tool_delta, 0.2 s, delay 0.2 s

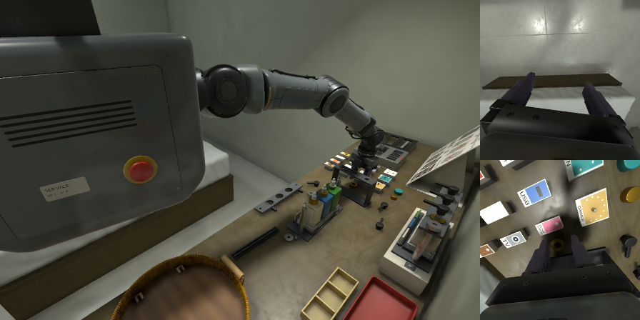R 506 581 812, 0 100 1, 51 1 -86, 43. L -487 502 785, 0 100 0, -88 0 -48, 94. Base. Camera 1423, -1 51 86, 100 1 0

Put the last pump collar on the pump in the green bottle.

R499498504500500500500 L500500500 B500500500
